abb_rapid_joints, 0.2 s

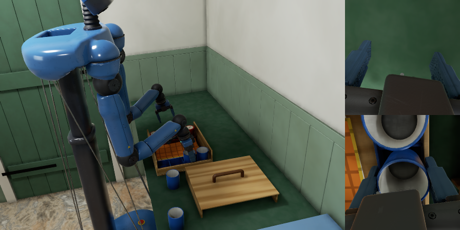R joints -33 -1 107 -5 -95 22, 418 -19 66, 21 4 -98, 17 -99 0, 66. L joints 47 -7 115 8 -99 -130, 339 445 75, 21 2 -98, -97 -8 -21, 90. Torso joints 729. Base. Camera 231 -1323 955, 7 90 -44, 99 -12 -8
T_ROB_R: MoveAbsJ [-32.7,-0.9,107.4,-4.5,-95.0,22.0], vmax, fine, tool0;
T_ROB_R: g_MoveTo 66.2;
T_ROB_L: MoveAbsJ [46.7,-6.6,114.9,8.0,-98.8,-129.8], vmax, fine, tool0;
T_ROB_L: g_MoveTo 89.5;
Set_torso [728.6];
Set_base [0.0,0.0,0.0];

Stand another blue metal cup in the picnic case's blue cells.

T_ROB_R: MoveAbsJ [-32.6,-0.8,106.5,-4.5,-94.3,21.9], vmax, fine, tool0;
T_ROB_R: g_MoveTo 61.4;
T_ROB_L: MoveAbsJ [46.6,-6.5,114.9,7.9,-98.8,-129.8], vmax, fine, tool0;
